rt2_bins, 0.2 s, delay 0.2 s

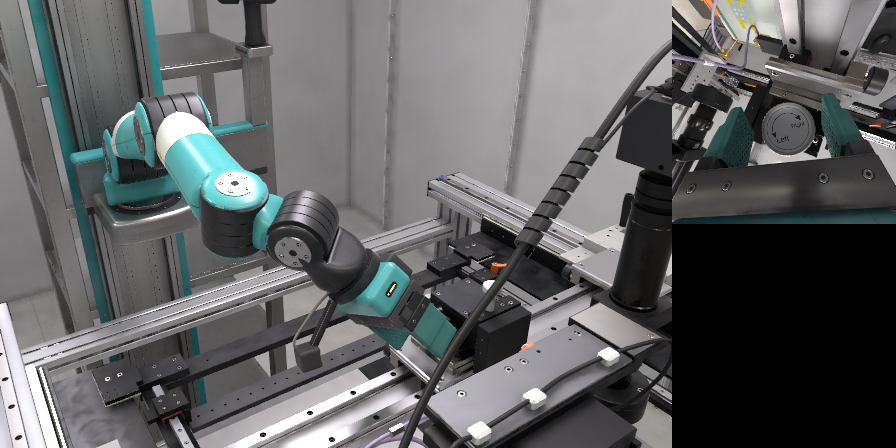R 914 19 1286, 39 57 -72, -88 0 -47, 69. Camera 1342 -365 1726, -75 48 -46, 54 84 -1

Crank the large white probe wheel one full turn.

0 129 125 128 132 71 133 67
